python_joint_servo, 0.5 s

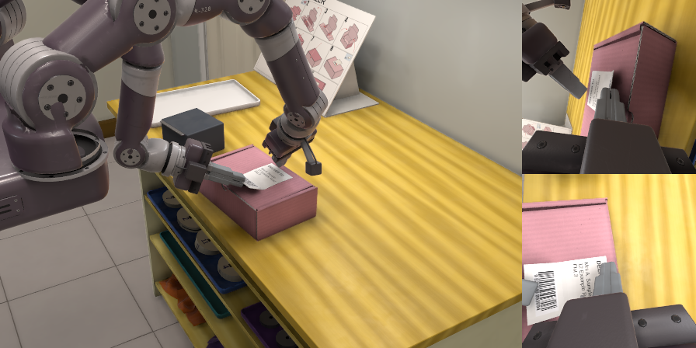R joints -4 59 19 76 -107 -37 22, 539 -28 100, 14 58 -80, 98 5 21, 0. L joints -38 48 60 84 13 -79 -76, 430 -37 89, 84 -37 -40, -44 -1 -90, 0. Torso joints 787. Base. Camera -101 -976 737, 46 73 -51, 85 -53 -1
right.servo_j([-0.069, 1.032, 0.339, 1.327, -1.873, -0.641, 0.387])
right.gripper.move(0.000)
left.servo_j([-0.668, 0.846, 1.054, 1.468, 0.233, -1.376, -1.323])
left.gripper.move(0.000)
torso.move(0.787)
base.move(0.000, 0.000, 0.000)

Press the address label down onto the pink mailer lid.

right.servo_j([-0.068, 1.085, 0.343, 1.283, -1.852, -0.638, 0.363])
left.servo_j([-0.668, 0.822, 1.060, 1.490, 0.233, -1.378, -1.321])
left.gripper.move(0.014)
